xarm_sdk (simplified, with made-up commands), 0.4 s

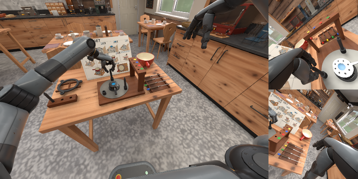R 512 -325 1160, 0 0 -100, 100 0 0, 96, tips 17 -13 122, 29 106 123, 6 107 125, -18 107 121. L 703 90 923, 3 -3 -100, -45 89 -4, 19, tips 17 -29 123, 25 -65 125, 6 -65 124, -13 -40 66. Base. Camera 131 -11 1285, 70 -9 -71, -13 -99 0
right.set_servo_cartesian([512.4, -325.1, 1159.9, -179.9, 0.0, 90.0])
right.set_gripper_position(850)
right.move_thumb(16.8, -12.7, 121.9)
right.move_index(29.1, 106.0, 123.5)
right.move_middle(5.6, 107.0, 124.6)
right.move_ring(-18.0, 106.8, 121.1)
left.set_servo_cartesian([702.7, 90.2, 923.2, -177.9, 0.8, -153.5])
left.set_gripper_position(172)
left.move_thumb(17.2, -28.7, 123.0)
left.move_index(25.1, -64.5, 124.6)
left.move_middle(5.6, -64.7, 124.5)
left.move_ring(-13.1, -40.4, 66.4)
base.move(0.0, 0.0, 0.0)

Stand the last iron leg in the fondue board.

right.set_servo_cartesian([511.9, -325.2, 1160.1, -179.9, 0.0, 90.0])
left.set_servo_cartesian([681.3, 139.1, 973.3, -178.2, 0.4, -153.4])
left.set_gripper_position(229)
left.move_thumb(17.2, -25.7, 124.0)
left.move_index(25.1, -68.5, 124.6)
left.move_middle(5.6, -67.7, 124.5)
left.move_ring(-13.3, -40.4, 65.9)
